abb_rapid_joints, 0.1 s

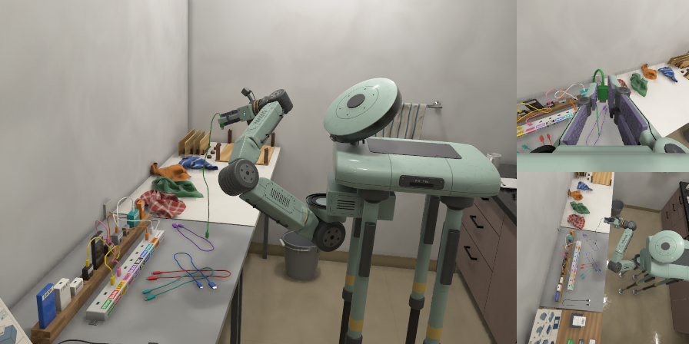R joints -30 120 39 113 -75 -97 114, 612 -262 1326, 85 -37 -38, -39 -92 2, 16. Torso joints 619. Base. Camera 281 1556 1734, 10 -94 -31, -99 -12 4
MoveAbsJ [-30.1,120.1,38.6,113.1,-75.0,-96.8,113.6], vmax, fine, tool0;
g_MoveTo 15.8;
Set_torso [618.8];
Set_base [0.0,0.0,0.0];

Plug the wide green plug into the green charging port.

g_MoveTo 0.3;
